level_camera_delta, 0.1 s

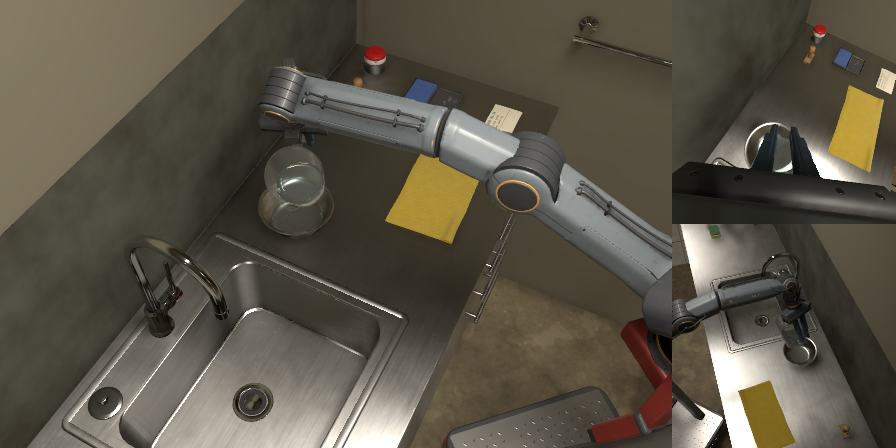R -86 1004 1012, 5 87 49, 99 1 -11, 22. Camera 2158, -1 79 61, 100 2 0

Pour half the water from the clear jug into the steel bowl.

R507495549509494500478
